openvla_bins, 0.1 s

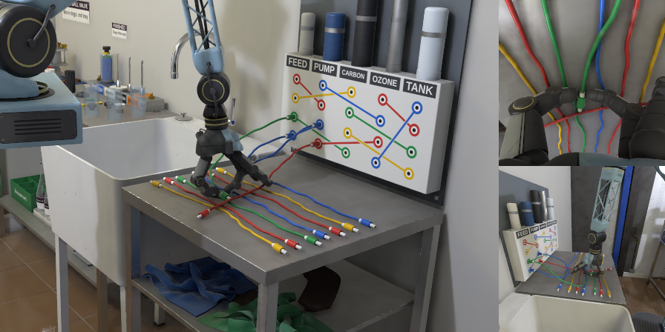R -71 71 1684, 6 96 28, 85 -19 48, 14, tips 0 -20 157, 30 125 157, 0 18 160, -30 125 157. Base. Camera 1436, 5 -95 -30

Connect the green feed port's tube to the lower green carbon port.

128 128 128 128 128 128 26 128 128 128 128 128 128 128 128 128 128 128 128 128 128 128
